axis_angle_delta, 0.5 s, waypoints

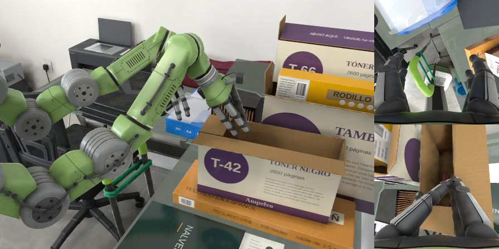R 719 -85 1070, 59 -17 -79, -62 -72 -31, 0, tips 18 27 141, 18 38 158, -18 40 158, -18 -41 157. L 635 263 938, 7 -4 -100, 29 -96 5, 126, tips 18 74 147, 18 -74 147, -18 -74 147, -18 74 147. Camera 274 -805 1562, 31 79 -52, 93 -37 0

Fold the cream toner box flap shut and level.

right position: -3.2 -0.1 3.3; rotation: 0.70 0.71 -0.04 3.3; thumb: 0.0 1.2 -1.0; index: 0.0 -2.9 -0.2; middle: 0.0 0.0 0.0; ring: 0.0 -0.1 0.0
left position: -0.1 0.0 0.0; rotation: 0.37 -0.92 0.15 0.1
